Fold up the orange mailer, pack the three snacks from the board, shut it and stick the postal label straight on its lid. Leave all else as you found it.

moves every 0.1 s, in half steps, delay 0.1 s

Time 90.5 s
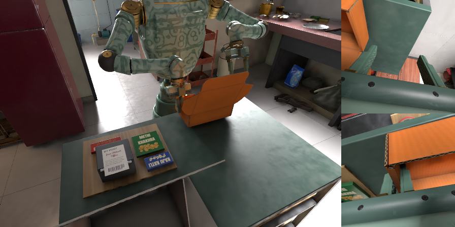C538 R509636426511594468593501536009e431577446 L588609472511589456594505535080e633572546

R461500392498498498500 L558482564528498524500
R473512424 L541486545521498517500
R483526459 L522492525513498509500
R493530488 L509496509
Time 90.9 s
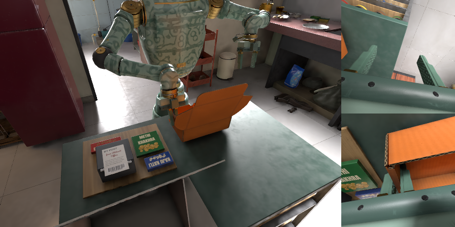C538 R502636405512594468593501538009e427574446 L599605484498596472592513538080e637561561

R498522498
R500512502 L500500502502500500500
R500512502500498502527
R500510504 L500500498
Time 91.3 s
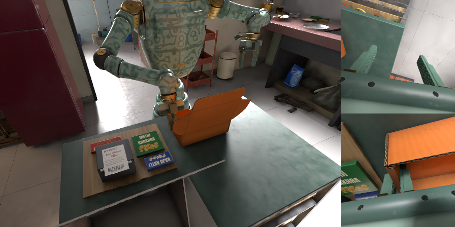C538 R501640403513594467593500538009e427576446 L600605486496597474591514538080e638560562

R498498506
R493452518
R488414531
R483396541502500500500
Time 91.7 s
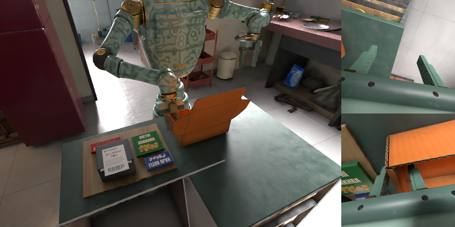C538 R500637405513594467592501538036e425574446 L600605485496597475591514538080e638560562

R475396548506500498540
R458408561514500495540
R443422576522498493530
R433430583528498492500
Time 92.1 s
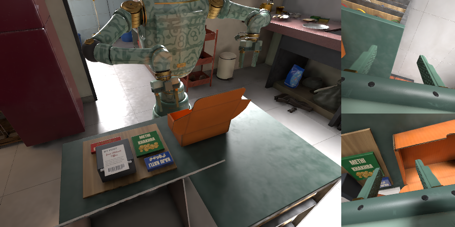C538 R495617415515594471592497538076e415564447 L600605485496597475591514538080e638560562

R437436580528498492500
R459458553518498495500
hold
hold
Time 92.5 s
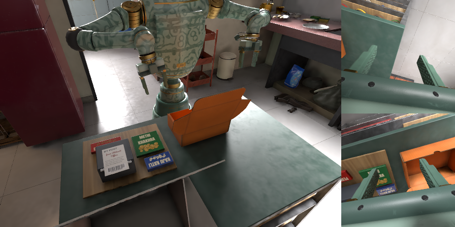C538 R483604430521597485591486539081e401556454 L600605485496597475591514538080e638560562

hold
R498500502
hold
hold
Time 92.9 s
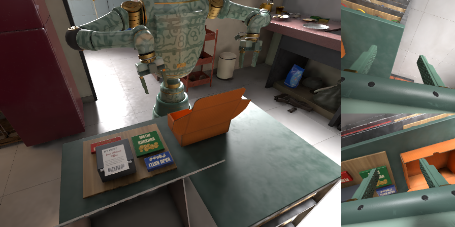C538 R483604430521597487591486539081e401556454 L600605485496597475591514538080e638560562

L500500502
hold
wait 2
B501498500
B503490500
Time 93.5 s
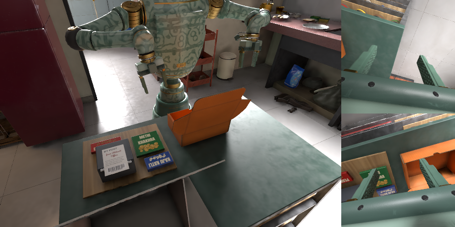C538 R483604430520597487591486539081e401556454 L600605486496597475591514538080e638560562

B506479500
B509468500
B511458500
B514450500
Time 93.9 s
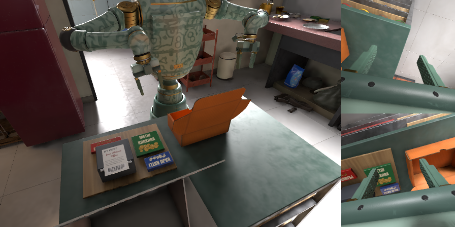C538 R476604425520597487591486539081e394556449 L594605481496597475591514538080e631560557

L498498500 B516443501
B517438501
B518434500
B518434500
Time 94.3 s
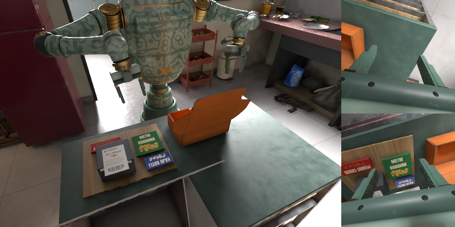C538 R461604412520597487591486539081e376556434 L578605468496597475591514539080e612560542

B518435500
R502498502 B517438500
B516444500
B514452500
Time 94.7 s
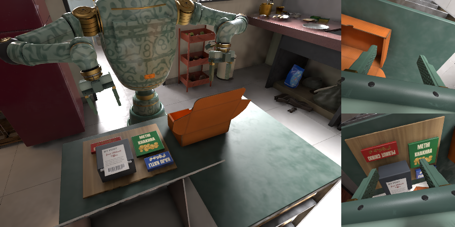C538 R435604393520597487591486539081e354556417 L552605448496597475591514539080e590560525

B511460500
B508470500
B505481500
hold
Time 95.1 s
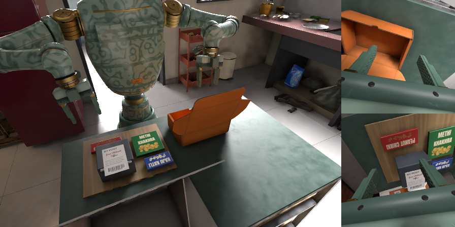C538 R421605381521597487591486539081e340556406 L538605437496597475591513539080e576560514

hold
hold
hold
hold
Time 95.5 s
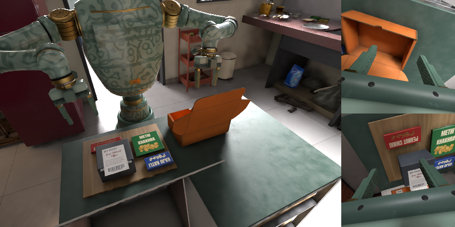C538 R420604380520597487591486539081e338556404 L537605436496597475591514539080e575560512

R484500495500500500460 L457504479502520498504
R467500490500500500460 L415510457502540498500
R457502485500500500460 L390514445502550496500
R457502483500500500460 L390514445502550496500
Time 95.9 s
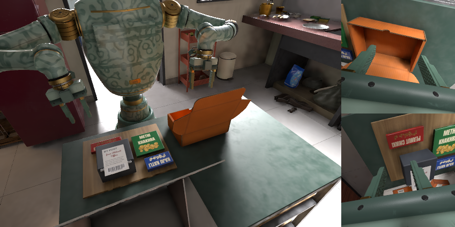C538 R417604379520597487591486539041e336555406 L529606432494597476596512526084e573564503

R461500487 L392512447502550496500
R461500488 L394512449502550498500
R459500487 L394512449500548498500e435530400
R459500485 L392512449500548496500e428530406
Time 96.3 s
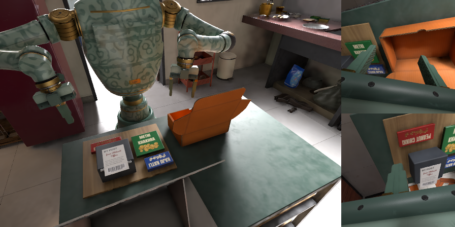C538 R409605376520597487591486539000e330553411 L506609421489598481599509490084e564571479

R459500487 L392512449498550496500e420526411
R459502489 L394512447498550496500e415520419
R459502487 L394514449498548496500e409518426
R459500487 L394514449498548496500e404516434
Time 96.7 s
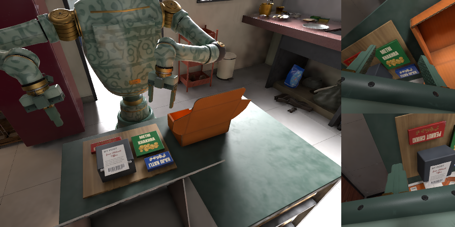C538 R400605373520597487591486539000e325551416 L484612410486598486589506456084e547576460

R459500487 L396514449498550498500e398514442
R461500487 L396512449498550498500e395510451
R461500487500502500500 L396512449496548498500e389506457
R459502487 L396514449496548498500e384500465
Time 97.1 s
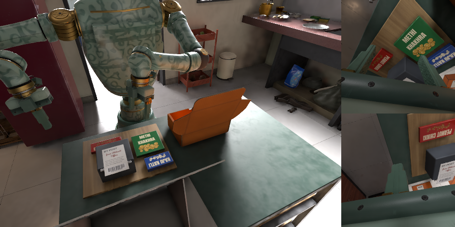C538 R392605370521597487591486539000e322549421 L465614400485598490571504430084e526578447

R459500487 L396514449496548498500e380492472
R461500488 L403512452496544498500
R478500493 L438508470496528498500
L477502487
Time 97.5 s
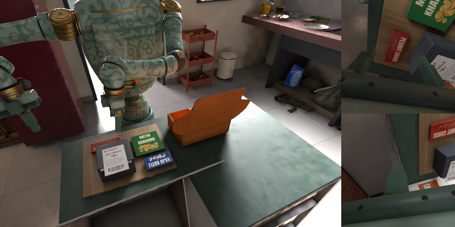C538 R384606367520597487591486538000e320547425 L443617389484599495543502410084e501576440

R502498500
hold
hold
hold
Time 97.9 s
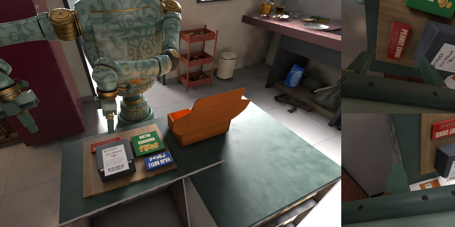C538 R382606367520597487591486538000e319546425 L438618387484599494535500406084e497576440

R498498504
R498496504 L502500500
hold
hold
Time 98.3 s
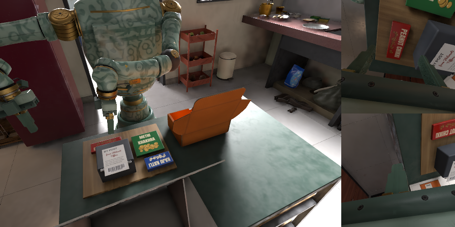C538 R382606367520597487591486538000e319546425 L438618386484599494535500406084e497576440

hold
L498544502500502500481
L496586504
L496598504
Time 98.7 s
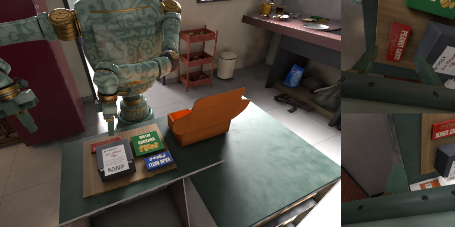C538 R382606367520597487591486538000e319546425 L437624386484599494535500406065e497577441

L500584502
L500562502
L500544502
L500526502
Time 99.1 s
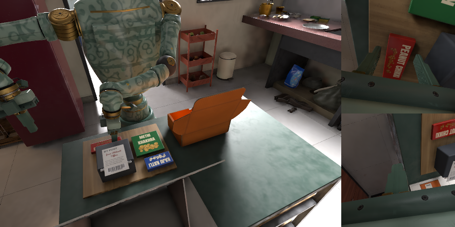C538 R382606367520597487591486538000e319546425 L437640387484599494535500406065e493584444

L500512500
L500504500
hold
hold
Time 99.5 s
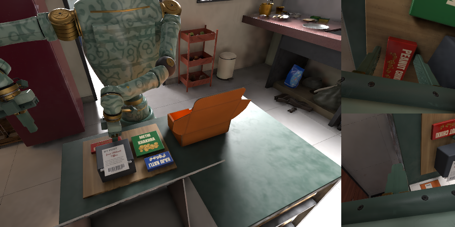C538 R382606367520597487591486538000e319546425 L437642386484599494534500406065e493585445

L500498502500500500474
hold
hold
L500500500
hold
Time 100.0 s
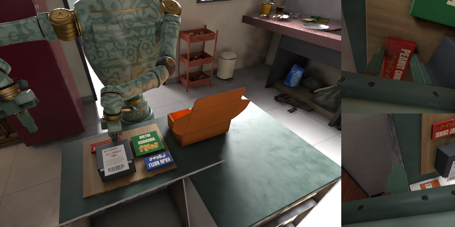C538 R382606367520597487591486538000e319546425 L437642387484599494534500406050e493585445

hold
L500478500
L500454500
L500422500
L504404502
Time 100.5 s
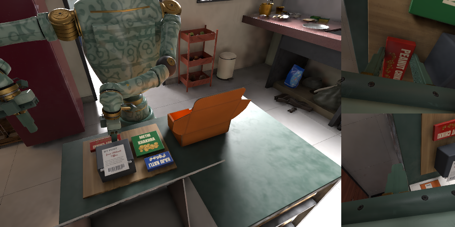C538 R382606367520597487591486538000e319546425 L437638386484599494535500406050e494584444

L525410508500490500500
L547434519500478500500
L576466531500464502500
L597488540502454502500
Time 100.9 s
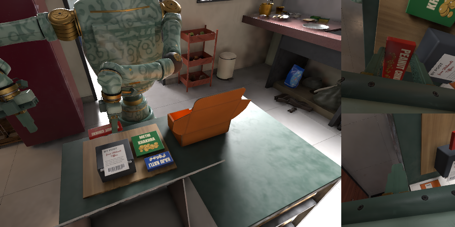C538 R382606367521597487591486538000e319546425 L441621388485598492541499409050e502580442

L607500543502450500500
L609500545502448500500
L609500547502448500500
L609502547502448500500
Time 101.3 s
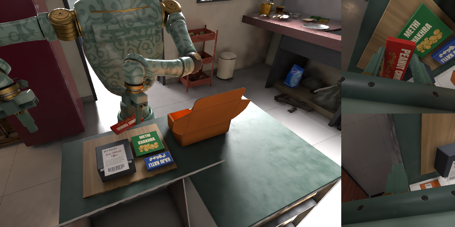C538 R382606367521597487591486538000e319546425 L462619397487598487570500428050e524582448

L609502547502448500500e590496556
L609502547502448500500e584494563
L609500545502448500500e580490565
L609500545502448500500e577486569
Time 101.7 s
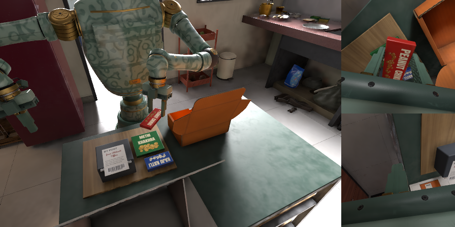C538 R382606367521597487591486538000e319546425 L485620406492598483591500459050e544582460

L609500545502448500500e571484574
L611500547500448498500e565480580
L611500547500448498500e557478582
L611500547502446500500
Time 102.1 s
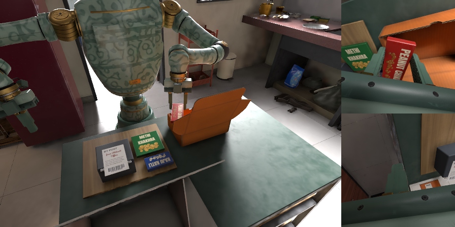C538 R382606367520597487591486538000e319546425 L508620415499598482600500495050e559579476

L609500547502446500500
L601502544500452500500
L564500528500470498500
L525500512
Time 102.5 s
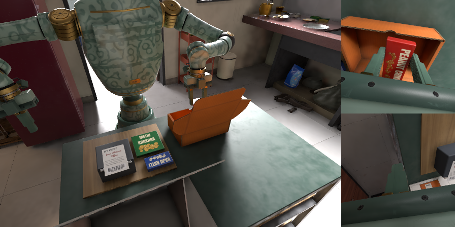C538 R382606367520597487591486538000e319546425 L530620424505598483595501532050e569573493

hold
L500498498500500500500
L500504496
L505536484
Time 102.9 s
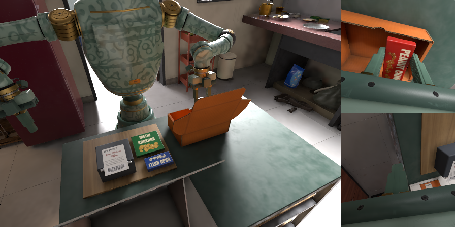C538 R382606367520597487591486538000e319546425 L533620426506598484593500537050e569572495

L510570469
L510586473
L505584486
L504568494
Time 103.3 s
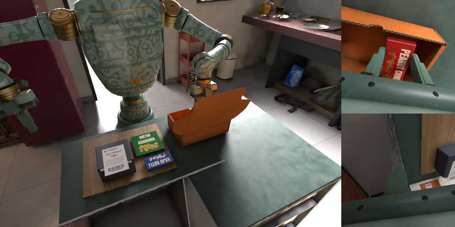C538 R382606367520597487591486538000e319546425 L535632421506599485593500537050e566578493

R506500502498496500540 L503548492
R538504500498484500540 L503528490
R576510495496468500540 L503516492500500500512
R606512493494454500540
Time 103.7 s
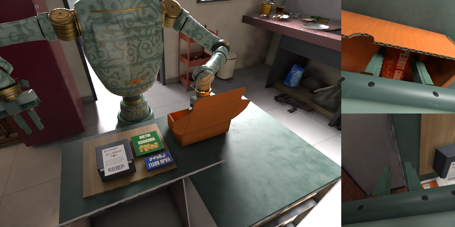C538 R385606367521597487589487543040e320547424 L536643419506598484593500537050e563583493

R620512492494448500537 L502502498
R624512494492446501500 L500498500
R626514494492446499500 L500492500
R626514494492446499500 L500472502
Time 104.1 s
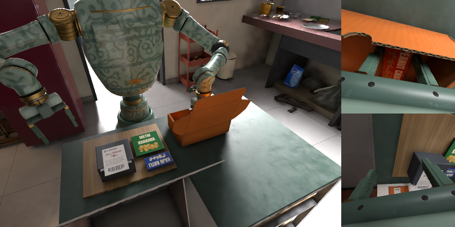C538 R408609365524597491569490572090e333556409 L536644418506599484593500537062e563584493

R624514492492446499500 L498448506
R624514494494446496500 L495418514
R624514494494448496500 L496396524500498500460
R626514494494446494500 L510396535498498502460
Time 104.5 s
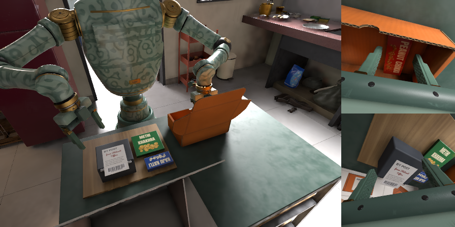C538 R435612364528596497535493593090e354564396 L536634419506598484593500537062e566579493

R626514494494446494500 L533410546496500506460
R624514492494446494500 L560430558495500510477
R624512492493448492500 L579442567493498512500
R624512492493448492500 L589448570493498512500
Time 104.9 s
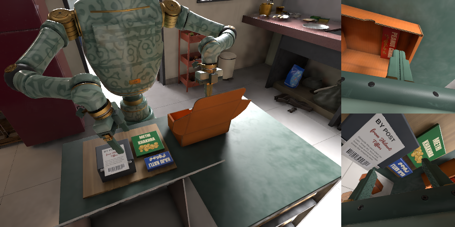C538 R461615362531595505496496600090e379569391 L542615429503598481593505537000e573567504

R616512492493450492500 L585452567493498512500
R572508495496468494500 L553468541
R526502496 L519488515
hold
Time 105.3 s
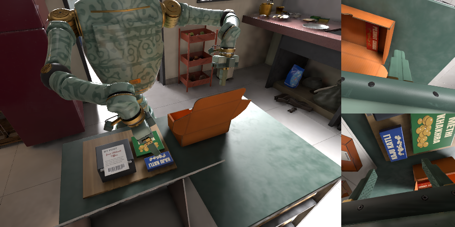C538 R484617361532594513463499593090e404569392 L558606441495597475591514538000e575554525

R496500496
R498508500500502500484
R494544494
R485582489498502500500
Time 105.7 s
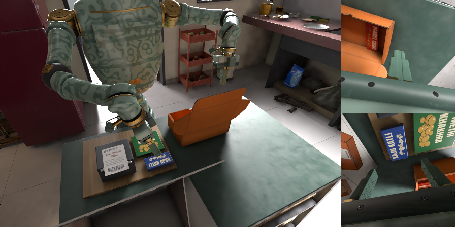C538 R484618361532594512464500593074e404569393 L558606441495597476591514538000e575554525

R485596491498502500500
R494584496
R500564500 L500498502
R500546500
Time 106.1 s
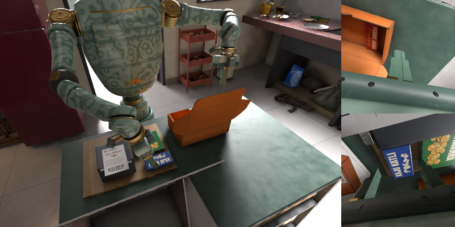C538 R482633359532594512464500593074e406576396 L558606441495597476591514538000e575554525

R500526500
R498512500
hold
hold
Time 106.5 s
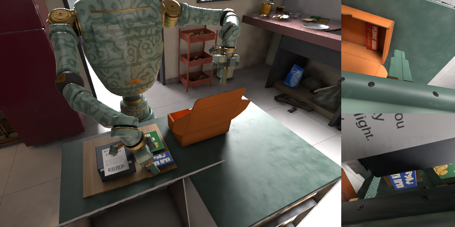C538 R482642359532594512465500594074e409579398 L558606441495597476591514538000e575553525

R500500500
R500500500500500500471
hold
hold
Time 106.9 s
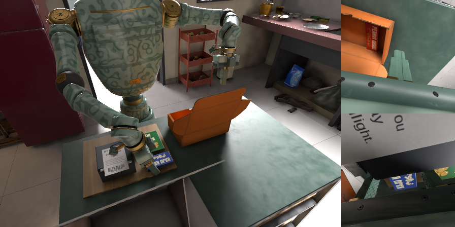C538 R482643359532594512465500594074e409579398 L558606441495597476591514538000e575553525

hold
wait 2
R498474500
R500444500e481476481
R500410500
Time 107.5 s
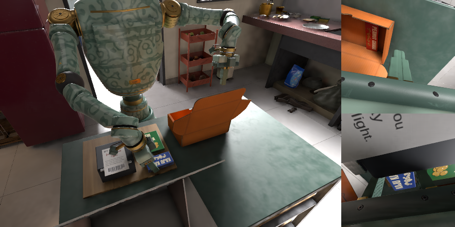C538 R482641359532594512465500594055e408579398 L558606441495597476591514538000e575554525

R499396508502504500500
R492412535502518500500
R484444567500534500500
R484474597502552500500
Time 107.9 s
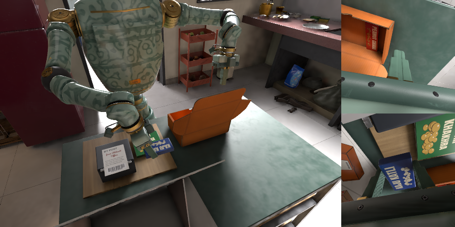C538 R481622361533594509470501595055e400572393 L558606441495597476591514538000e575554525

R491490613502564500500
R516500615502572500500
R541500610502578500500
R565500600502580500500
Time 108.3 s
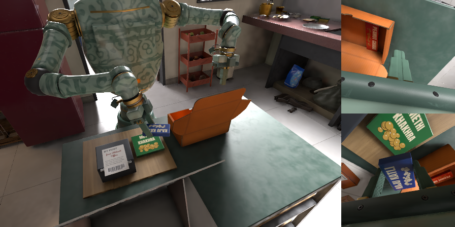C538 R480619382534594494514502599055e390573392 L558606441495597476591514538000e575554525

R580498589502580500500
R589496578500580500500
R595496570500578498500
R598498566500576498500
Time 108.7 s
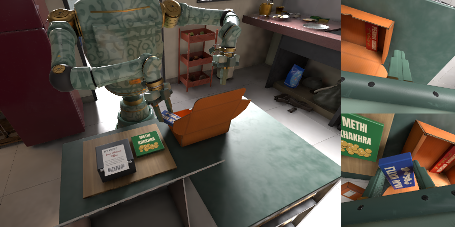C538 R496619401525594478566501576054e412570395 L558606441495597476591514538000e575554525

R594496560500570498500
R561496538498544498500
hold
hold
